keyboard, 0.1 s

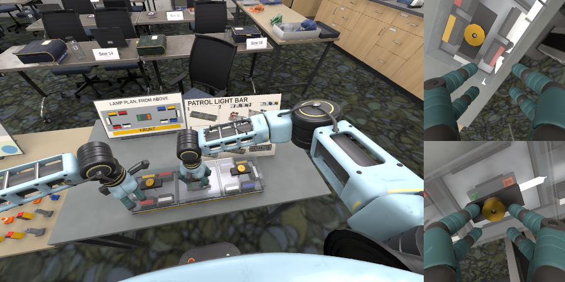R -61 565 249, 0 100 0, 97 0 -22, 36, tips 19 -26 131, 19 26 131, -19 26 131, -19 -26 131. L -260 530 179, 0 100 0, 65 -1 -76, 43, tips 19 30 131, 19 -30 131, -19 -30 131, -19 29 131. Base. Camera 1530, 0 79 61, 100 0 0

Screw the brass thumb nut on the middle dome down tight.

R> x17 thumb 1 14 0 index 0 -13 0 middle 0 -12 0 ring 0 11 0
